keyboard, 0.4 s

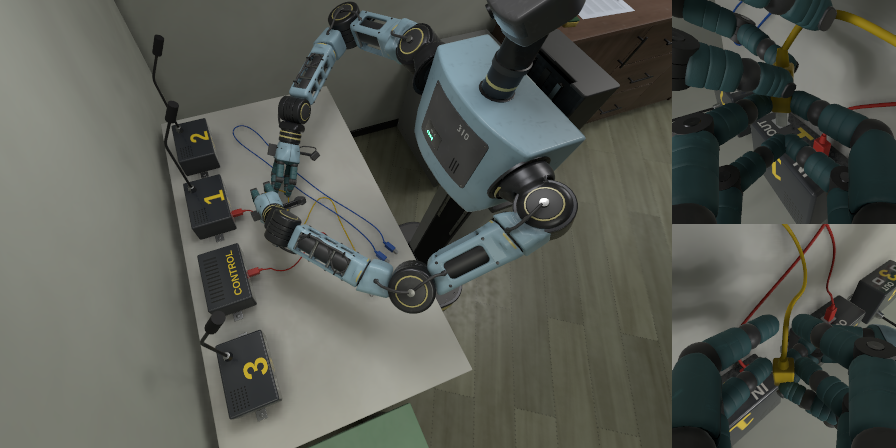R -129 804 534, -18 67 -72, 30 -66 -69, 8, tips 18 -11 131, 19 13 131, -19 15 131, -19 -17 131. L -180 799 508, -38 57 73, 21 82 -53, 6, tips 19 10 128, 19 -13 130, -19 -3 130, -19 5 131. Base. Camera 903, 3 88 47, 100 -3 0

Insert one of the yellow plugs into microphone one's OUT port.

R> x8 thumb 0 7 0 index 0 -6 0 L> x6
